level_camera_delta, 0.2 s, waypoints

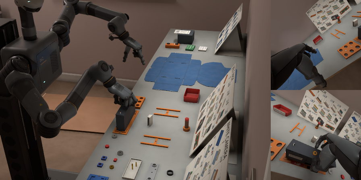R -70 857 1446, 3 99 14, 90 3 -43, 20, tips 17 21 108, 26 70 109, 6 45 64, -13 42 57. L -27 778 1802, 0 100 0, -96 0 29, 69, tips 17 12 122, 29 -104 124, 6 -44 75, -13 -40 67. Base. Camera 1789, -1 47 88, 100 3 0

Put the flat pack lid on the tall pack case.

R500500500500500500501t500499500i500501500m500500501r500500500 L495500470501503499485t500489502i499511501m500500500r500500499 B500500500
